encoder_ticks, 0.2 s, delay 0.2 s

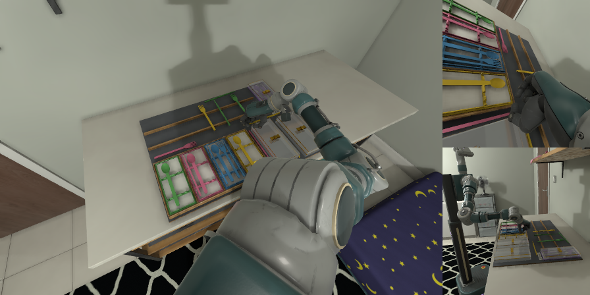R joints -37 43 54 89 91 -75 -65, 276 -556 75, 8 5 -100, 91 40 9, 4, tips 17 33 107, 18 61 108, 7 44 74, -10 40 66, -22 39 59. Torso joints 741. Base. Head -56 55. Camera 91 -66 657, 32 -47 -82, -83 -56 0
1632,2538,2662,3056,3089,1194,1313,4,17,33,107,18,61,108,7,44,74,-10,40,66,-22,39,59,741,0,0,2048,1414,2674

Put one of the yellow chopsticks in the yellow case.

1638,2553,2693,2988,3027,1269,1424,4,17,33,107,19,61,108,7,44,74,-10,40,66,-22,40,59,742,0,0,2048,1416,2674
